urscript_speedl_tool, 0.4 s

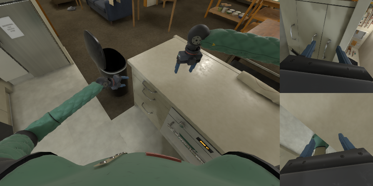R 257 476 494, 0 100 0, 100 0 9, 78. L -119 719 616, 68 52 51, 41 -86 31, 68. Base. Head 0 55. Camera 1578, 0 82 57, 100 0 0

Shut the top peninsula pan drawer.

speedl(in_tool([-0.001, 0.000, -0.001, 0.00, 0.00, 0.00]), a=5) # right
rq_move(74) # right
speedl(in_tool([-0.009, -0.010, -0.137, 0.13, -0.01, 0.01]), a=5) # left
rq_move(70) # left
set_base([0.000, 0.000, 0.000])
set_head([0.00, 0.00])
